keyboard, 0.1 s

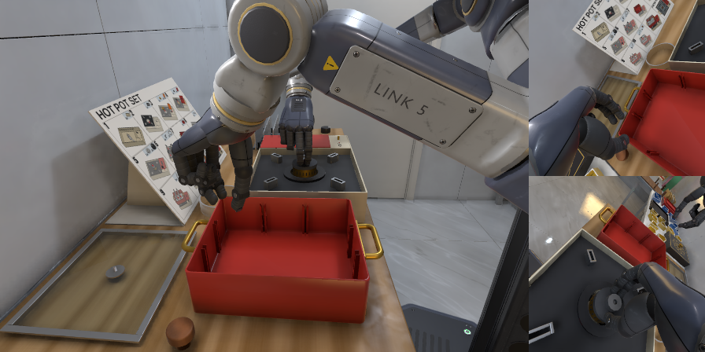R 81 290 705, 0 100 1, -15 1 -99, 31, tips 15 24 124, 23 70 125, 7 70 125, -10 40 66, -22 39 59. L -62 207 371, 0 100 0, 75 0 -66, 24, tips 15 -27 124, 24 -66 125, 7 -66 125, -10 -40 66, -21 -39 60. Base. Camera 399, -2 43 90, 100 5 0

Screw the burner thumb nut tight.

R> q12 x9
